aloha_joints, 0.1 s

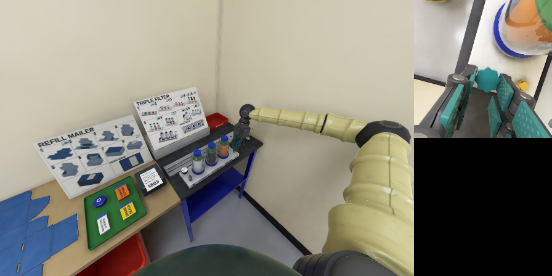R joints 98 66 75 104 101 79 -76, 699 -387 876, -6 16 -98, 93 36 0, 26. Torso joints 605. Base. Head -16 39. Camera 133 -25 1464, 75 -22 -63, -28 -96 0
[1.702, 1.151, 1.310, 1.809, 1.761, 1.378, -1.323, 0.23, 0.605, 0.000, 0.000, 0.000, -0.286, 0.679]

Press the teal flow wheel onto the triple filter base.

[1.698, 1.150, 1.307, 1.809, 1.759, 1.371, -1.322, 0.14, 0.605, 0.000, 0.000, 0.000, -0.286, 0.679]
